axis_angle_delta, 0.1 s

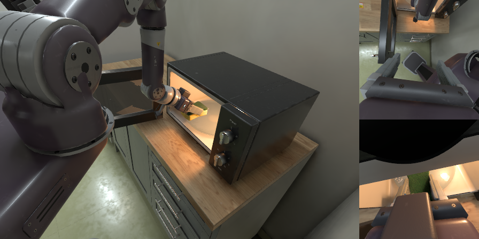R 505 -357 117, 55 -60 -58, -74 -68 1, 51. L 282 -24 400, 8 -43 -90, -83 -52 17, 94. Camera -142 -393 544, 79 12 -61, 19 -98 5

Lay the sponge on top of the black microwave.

right position: 0.3 1.1 0.5; rotation: 0.78 0.48 -0.40 0.1; gripper: 5.0
left position: 0.0 0.0 0.0; rotation: -0.33 -0.95 0.01 0.1
